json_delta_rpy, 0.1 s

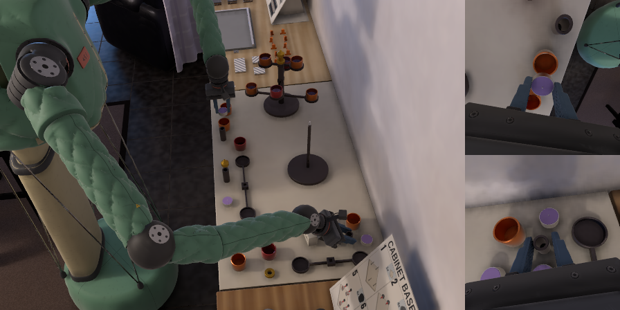R 954 -436 27, 72 11 -68, 15 -99 1, 31. L 578 182 79, 0 0 -100, -100 0 0, 36. Base. Camera 634 -1354 1397, -2 70 -72, 100 -6 -8

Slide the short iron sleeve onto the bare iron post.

{"right": {"grip": 0.01}, "left": {"grip": 0.00}}
